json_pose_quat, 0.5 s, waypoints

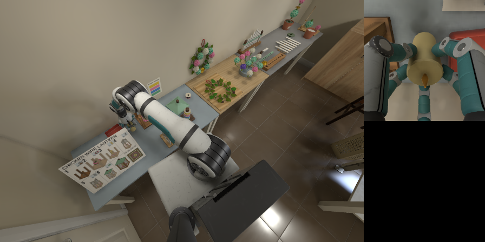R 657 231 120, 0 0 -100, 72 69 0, 42, tips 0 -30 146, 28 -9 146, 17 24 146, -16 22 146, -26 -9 146. Base. Camera 1 154 1066, 43 -27 -86, -53 -85 0
{"arm": {"position": [0.657, 0.231, 0.120], "rotation": [0.001, 0.391, 0.920, 0.000], "gripper": 0.042, "thumb": [0.000, -0.030, 0.146], "index": [0.028, -0.009, 0.146], "middle": [0.017, 0.024, 0.146], "ring": [-0.016, 0.022, 0.146], "little": [-0.026, -0.009, 0.146]}, "base": [0.000, 0.000, 0.000]}

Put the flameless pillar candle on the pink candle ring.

{"arm": {"position": [0.662, 0.216, 0.223], "rotation": [0.001, 0.391, 0.920, 0.001], "gripper": 0.027, "thumb": [0.000, -0.018, 0.141], "index": [0.010, -0.003, 0.137], "middle": [0.008, 0.010, 0.138], "ring": [-0.005, 0.007, 0.138], "little": [-0.010, -0.003, 0.138]}}
